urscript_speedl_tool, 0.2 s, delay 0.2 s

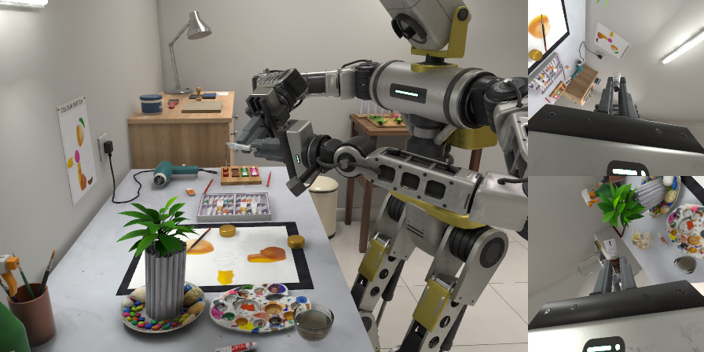R -39 229 843, -50 48 -72, 36 87 33, 15. L -9 230 811, -79 10 60, -25 -95 -18, 11. Base. Camera 572, 0 34 94, 100 0 0

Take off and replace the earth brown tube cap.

speedl(in_tool([-0.002, 0.004, -0.003, 0.25, -0.02, -0.04]), a=5) # right
rq_move(227) # right
speedl(in_tool([0.000, 0.001, 0.003, 0.00, -0.01, -2.07]), a=5) # left
rq_move(236) # left
set_base([0.000, 0.000, 0.00])
